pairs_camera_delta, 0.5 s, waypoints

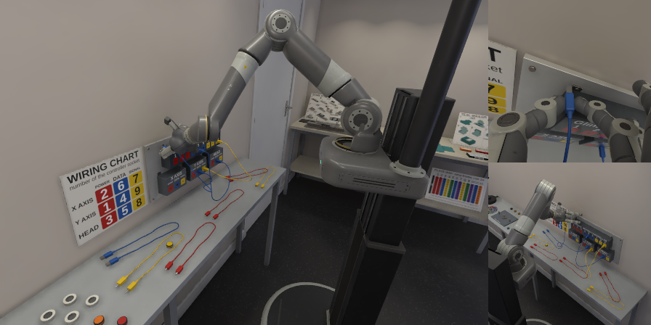R -311 -60 1046, -69 19 70, 44 -66 61, 8, tips 0 -17 175, 30 94 176, 0 14 178, -30 95 176. Base. Camera 1523, 6 -91 -41

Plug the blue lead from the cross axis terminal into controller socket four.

position x=-1 y=+3 z=+2 rotation rx=+4.2 ry=-6.9 rz=+6.3 grip=-8 thumb thumb_x=+0 thumb_y=+5 thumb_z=-2 index index_x=+0 index_y=+0 index_z=+0 middle middle_x=+0 middle_y=-9 middle_z=-3 ring ring_x=+0 ring_y=+0 ring_z=+0 | base forward=+0 left=+0 turn_left=+0.0
